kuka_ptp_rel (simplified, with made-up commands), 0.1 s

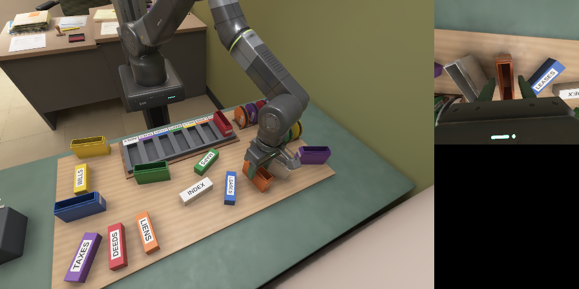R joints -23 63 54 0 63 12, 692 192 68, -1 0 -100, 18 -98 0, 50. Torso joints 459. Base. Camera 942 -89 575, -59 31 -75, 42 91 4

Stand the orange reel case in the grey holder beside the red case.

PTP_REL {A1 0.01, A2 0.09, A3 -0.05, A4 0.00, A5 -0.04, A6 -0.01}
GRIP(29.0)
